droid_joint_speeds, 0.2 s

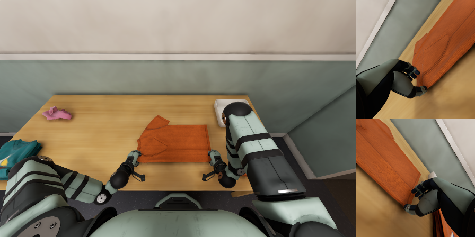R joints 96 -6 -11 131 -40 84 -28, 368 -187 44, 23 1 -97, 97 0 23, 32, tips 13 17 105, 18 62 105, 3 62 105, -11 62 102. L joints 66 56 34 130 -73 58 -127, 363 230 47, 22 0 -98, -98 0 -22, 32, tips 13 -17 104, 18 -62 105, 3 -62 105, -11 -62 102. Torso joints 810. Base. Head 0 52. Camera 129 1 736, 61 0 -79, 0 -100 0

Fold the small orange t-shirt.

[0.08, 0.09, 0.05, 0.03, 0.01, -0.07, -0.09, 0.60, 0.000, 0.000, 0.000, 0.000, 0.000, 0.000, 0.000, 0.000, 0.000, 0.000, 0.000, 0.000, 0.09, 0.03, -0.01, 0.04, 0.12, 0.05, 0.08, 0.59, 0.000, 0.000, 0.000, 0.000, 0.000, 0.000, 0.000, 0.000, 0.000, 0.000, 0.000, 0.000, 0.001, 0.000, 0.000, 0.00, 0.00, 0.00]
